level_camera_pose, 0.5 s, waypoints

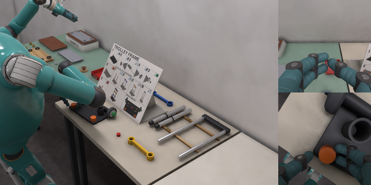R -361 1035 1590, 3 99 11, 98 -1 -21, 39, tips 0 -29 145, 12 27 146, -12 27 145. L -374 684 1952, 65 63 42, 55 -1 -84, 0, tips 0 14 144, 12 -1 145, -12 -1 145. Base. Camera 1823, 0 52 86, 100 1 0
R410759648503599511598499479039t500500500i500500500m500500500 L406671738565563542555499416000t500500500i500500500m500500500 B500500500

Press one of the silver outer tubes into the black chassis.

R410748647503599511598499479040t500501500m500501502 L407671738t500496499i500502499m500502499
